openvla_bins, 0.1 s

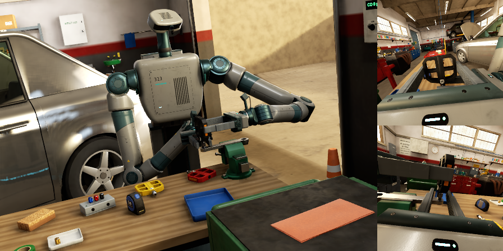R 57 71 1609, 19 19 -96, -97 17 -16, 39. L 52 6 1600, -94 19 -28, -31 -17 94, 99. Base. Camera 1398, -13 -97 -22

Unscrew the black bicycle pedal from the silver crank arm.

128 128 128 128 129 129 78 128 128 128 128 128 128 178 128 128 128
